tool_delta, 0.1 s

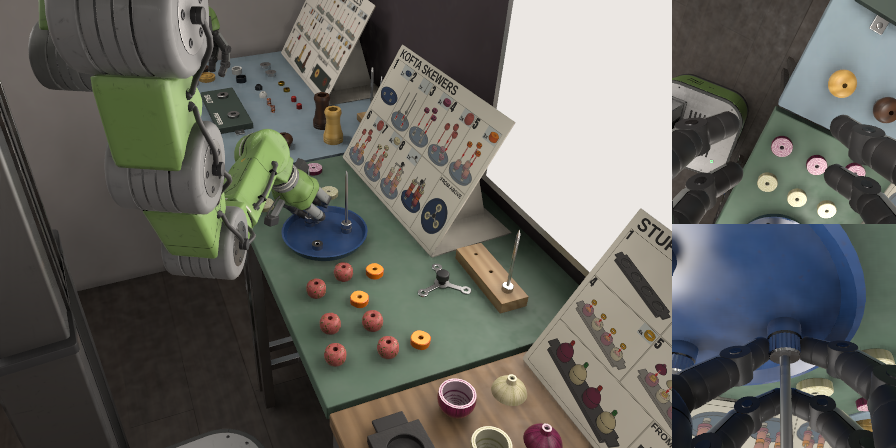R -53 758 1078, 32 81 49, -84 0 55, 13, tips 19 -14 146, 18 15 146, -18 5 144, -18 -5 145. L -295 554 1307, 0 100 0, 70 0 72, 56, tips 18 36 146, 18 -36 146, -18 -35 146, -18 36 146. Base. Camera 795, 0 59 80, 100 1 0

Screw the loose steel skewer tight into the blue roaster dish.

R500498499511499515487t500525487i500464479m500468478r500531478 L500500500500500500499t500500500i500500500m500499500r500501500 B500500500
